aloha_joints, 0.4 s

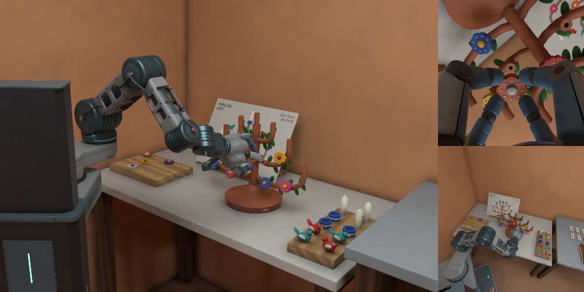R joints 35 94 46 101 -68 12 -64, 192 -586 208, 68 -60 -42, 38 -21 90, 35, tips 0 -26 157, 27 0 157, 0 28 157, -27 0 157. Torso joints 574. Base. Camera -1284 -445 712, 95 -2 -30, -2 -100 2
[0.611, 1.640, 0.806, 1.757, -1.179, 0.205, -1.115, 0.22, 0.000, -0.026, 0.157, 0.027, 0.000, 0.157, 0.000, 0.028, 0.157, -0.027, 0.000, 0.157, 0.574, 0.000, 0.000, 0.000]

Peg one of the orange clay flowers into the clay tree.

[0.608, 1.596, 0.852, 1.729, -1.168, 0.154, -1.113, 0.13, 0.000, -0.015, 0.152, 0.009, 0.002, 0.149, 0.001, 0.009, 0.148, -0.009, 0.002, 0.149, 0.574, 0.000, 0.000, 0.000]
